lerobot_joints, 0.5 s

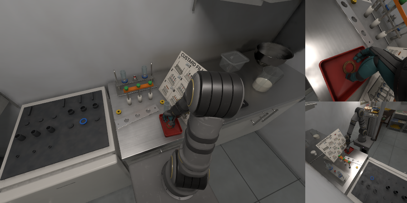R joints 25 11 -1 142 53 18 -93, 330 -82 24, -27 -8 -96, 92 29 -28, 47, tips 13 9 104, 20 68 105, 6 69 105. Torso joints 595. Base. Head -19 52. Camera 10 134 690, 59 -21 -78, -33 -94 0
{"j1.pos": 24.8, "j2.pos": 10.9, "j3.pos": -1.0, "j4.pos": 142.4, "j5.pos": 52.7, "j6.pos": 18.3, "j7.pos": -92.6, "grip.pos": 58, "thumb_x.pos": 12.6, "thumb_y.pos": 8.9, "thumb_z.pos": 104.3, "index_x.pos": 19.8, "index_y.pos": 67.8, "index_z.pos": 105.3, "middle_x.pos": 5.8, "middle_y.pos": 68.8, "middle_z.pos": 105.0, "t1.pos": 594.6, "forward.pos": 0.0, "left.pos": 0.0, "turn_left.pos": 0.0, "pan.pos": -19.4, "tilt.pos": 51.5}

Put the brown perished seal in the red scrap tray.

{"j1.pos": 21.0, "j2.pos": 4.1, "j3.pos": -4.3, "j4.pos": 142.4, "j5.pos": 39.9, "j6.pos": 23.1, "j7.pos": -78.8, "grip.pos": 68, "thumb_x.pos": 12.6, "thumb_y.pos": 5.6, "thumb_z.pos": 104.3, "index_x.pos": 20.3, "index_y.pos": 75.0, "index_z.pos": 105.3, "middle_x.pos": 5.8, "middle_y.pos": 72.8, "middle_z.pos": 105.0, "t1.pos": 594.5, "forward.pos": 0.1, "left.pos": 0.0, "turn_left.pos": 0.0, "pan.pos": -19.4, "tilt.pos": 51.5}
